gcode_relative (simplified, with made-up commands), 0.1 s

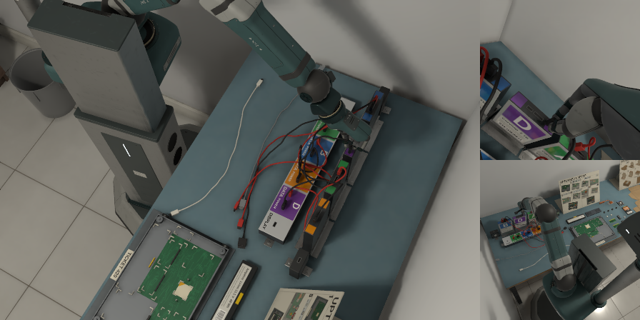R -39 -648 179, -3 0 -100, -13 -99 0, 0, tips 14 36 126, 16 54 126, 7 44 66. Base. Camera -722 -698 1431, 39 22 -89, 35 -93 -7

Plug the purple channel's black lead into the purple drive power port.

G91 G1 X0.0 Y-0.4 Z0.2
M100 (index) 0.0 -1.2 -0.7
